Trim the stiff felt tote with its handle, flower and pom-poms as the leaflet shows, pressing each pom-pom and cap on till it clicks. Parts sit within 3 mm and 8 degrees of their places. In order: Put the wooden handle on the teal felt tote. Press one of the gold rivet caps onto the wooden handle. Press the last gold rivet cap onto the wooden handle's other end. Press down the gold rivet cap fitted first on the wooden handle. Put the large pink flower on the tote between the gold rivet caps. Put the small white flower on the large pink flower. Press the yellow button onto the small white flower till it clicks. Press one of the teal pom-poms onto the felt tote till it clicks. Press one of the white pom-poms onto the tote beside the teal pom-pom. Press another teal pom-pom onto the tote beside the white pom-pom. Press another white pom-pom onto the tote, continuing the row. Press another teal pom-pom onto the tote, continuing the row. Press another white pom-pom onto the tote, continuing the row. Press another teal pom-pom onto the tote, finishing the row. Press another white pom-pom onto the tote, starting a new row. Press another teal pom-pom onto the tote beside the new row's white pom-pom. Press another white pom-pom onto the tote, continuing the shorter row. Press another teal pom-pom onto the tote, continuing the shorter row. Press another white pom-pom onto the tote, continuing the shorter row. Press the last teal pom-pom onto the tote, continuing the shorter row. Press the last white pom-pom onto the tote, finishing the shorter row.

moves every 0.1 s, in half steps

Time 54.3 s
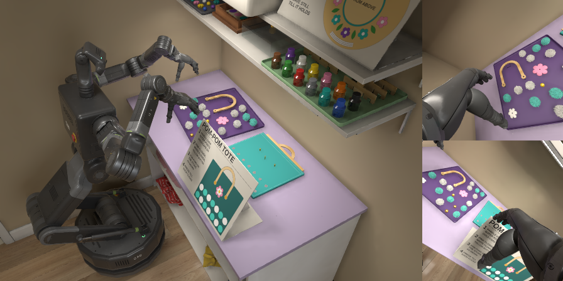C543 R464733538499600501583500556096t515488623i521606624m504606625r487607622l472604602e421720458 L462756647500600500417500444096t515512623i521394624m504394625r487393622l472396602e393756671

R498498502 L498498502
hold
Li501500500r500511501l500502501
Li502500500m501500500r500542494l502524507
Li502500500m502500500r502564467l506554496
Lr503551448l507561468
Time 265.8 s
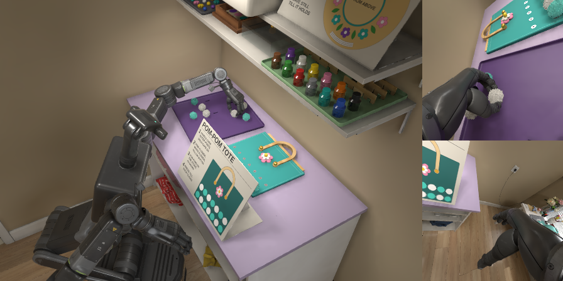C543 R461755405500600500600500495096t515488623i521606624m504606625r487607622l472604602e387750364 L523807634500600500419500559029t515475624i524432626m506431625r490460564l479461558e434776629

Lm499517493r500500497
Li498518494m500519492r500500497l501499497
hold
Lr500500497
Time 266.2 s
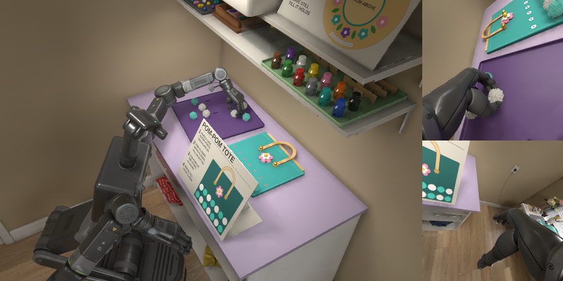C543 R461755405500600500600500495096t515488623i521606624m504606625r487607622l472604602e387750364 L523807634500600500419500559027t515474624i525432625m507431625r490460561l479460555e434776629

Lt503467488i497517495m499518493r500499497l500500498
Lt503469488i497516495m499517493l500500498
L499484499t503471490i497515496m499516494r500499497l500500498
L499456499t503473491i498514496m500515495l500499498
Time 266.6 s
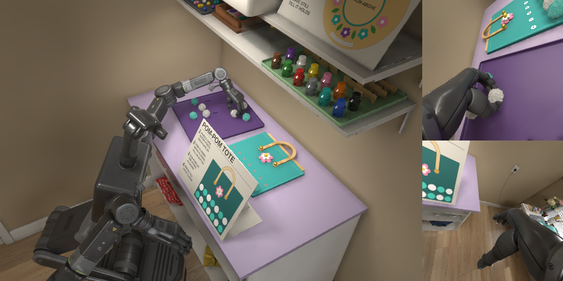C543 R461755405500600500600500495096t515488623i521606624m504606625r487607622l472604602e387750364 L523806634500600500419500559028t515474624i524432626m506431625r490459558l479460552e434776629

L499432484t503474491i498513496m500514495r500499498
L496426457t503475492l500499499e506482500
L495442426t503476492r500498499l500499499
L492466399
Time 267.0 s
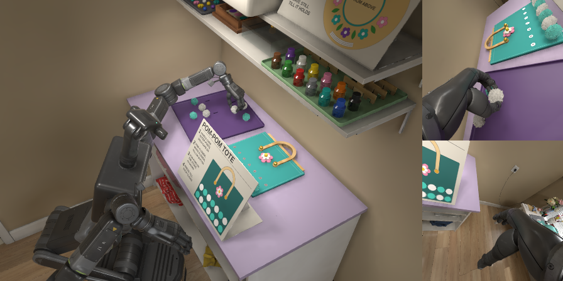C543 R461755405500600500600500495096t515488623i521606624m504606625r487607622l472604602e387750364 L523793625500600500419500559028t515474624i524432625m506431626r490458556l478459551e435773629

L493490385t502475492
L492498378t503473491i498514496
L491498379t503471490i498515496m499516494
L492496378
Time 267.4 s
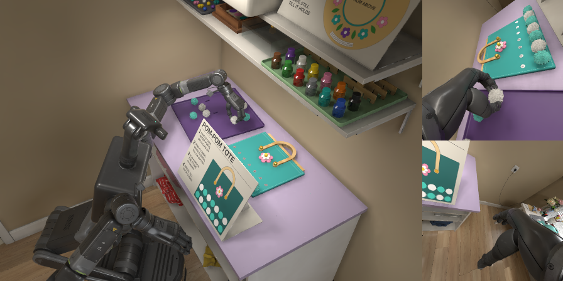C543 R461755405500600500600500495096t515488623i521606624m504606625r487607622l472604602e387750364 L521793601500600501419499559028t516474624i525432625m506431626r490457556l478458550e433774630

L492498378
L492498378
L493498388e530490492
L494498403t503473491i497514496m500514495
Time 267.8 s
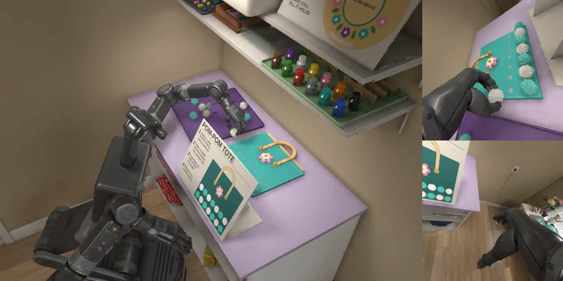C543 R461755405500600500600500495096t515488623i521606624m504606625r487607622l472604602e387750364 L520793578500600501419499559028t516474624i525433626m506431626r490457556l478458550e438773628

L495496435
L496498469
hold
hold
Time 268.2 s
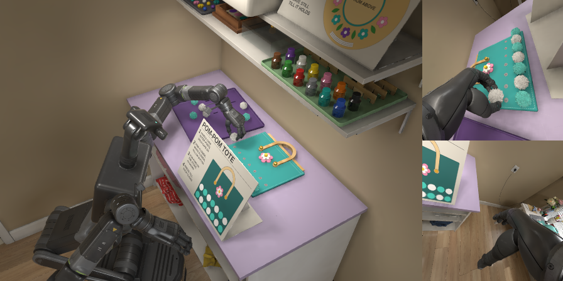C543 R461755405500600500600500495096t515488623i521606624m504606625r487607622l472604602e387750364 L520793572500600501419500559028t516475624i524432626m506431626r490457556l478458550e441772627

hold
hold
hold
L500520500
L500540500
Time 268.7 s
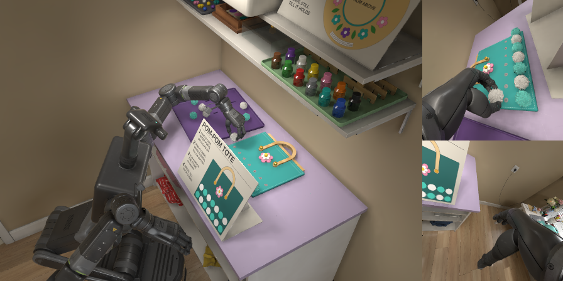C543 R461755405500600501600500495096t515488623i521606624m504606625r487607622l472604602e387750364 L520794572500600500419500559028t516475624i524432626m506431626r490457556l478458550e441773627

L500552500
L500546500
L500536500
L500528500
